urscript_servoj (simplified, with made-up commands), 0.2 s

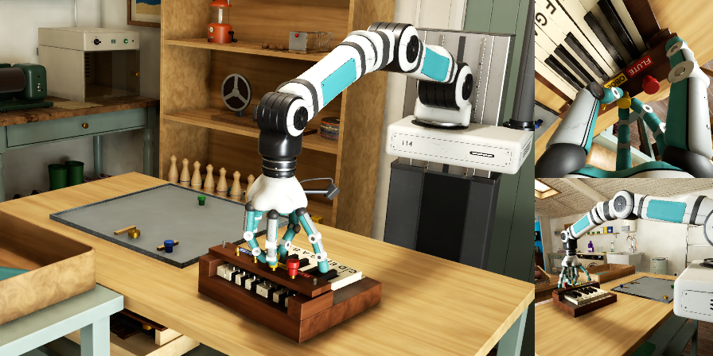R joints 8 67 43 0 70 8, 788 -106 919, 0 0 -100, 96 -28 0, 16, tips 0 -16 146, 90 -29 145, 9 13 145, -9 13 146, -89 -29 145. Torso joints 703. Base. Camera 1770 367 1358, -86 -43 -26, -46 89 5
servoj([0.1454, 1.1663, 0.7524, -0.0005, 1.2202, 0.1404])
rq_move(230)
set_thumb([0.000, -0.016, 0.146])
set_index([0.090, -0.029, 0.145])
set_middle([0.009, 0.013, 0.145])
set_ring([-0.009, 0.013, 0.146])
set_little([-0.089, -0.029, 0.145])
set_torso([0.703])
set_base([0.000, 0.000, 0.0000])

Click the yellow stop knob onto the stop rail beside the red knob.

servoj([0.1452, 1.1703, 0.7509, -0.0007, 1.2186, 0.1405])
rq_move(228)
set_index([0.090, -0.030, 0.145])
set_middle([0.009, 0.014, 0.145])
set_ring([-0.009, 0.014, 0.146])
